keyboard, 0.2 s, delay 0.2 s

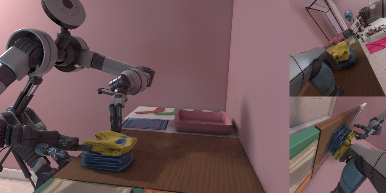R -201 293 849, 94 8 -34, 33 14 93, 83, tips 21 -14 152, 22 125 154, 8 55 93. L -120 319 1224, 2 96 -29, -11 29 95, 58, tips 21 -19 153, 30 -97 154, 6 -98 155. Base. Camera 401, 0 14 99, 100 -3 0

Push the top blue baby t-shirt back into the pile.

R> a9 r7 L> d2 r18 w7 i2 q5 z8 thumb 0 1 0 index 0 -1 0 middle 0 -1 0
